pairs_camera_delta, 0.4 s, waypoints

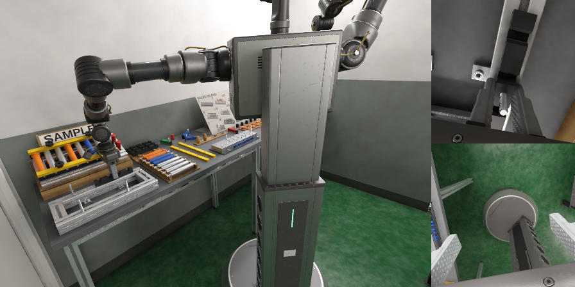R 503 -359 1064, 7 92 38, 81 17 -56, 110. L -461 143 978, 7 92 38, -68 -23 69, 20. Base. Camera 525, -7 -92 -38

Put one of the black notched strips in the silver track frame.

R: position x=-1 y=+0 z=+0 | L: position x=+0 y=+0 z=+0 rotation rx=-0.3 ry=+0.2 rz=+0.1 grip=+15 | base forward=+0 left=+0 turn_left=+0.1
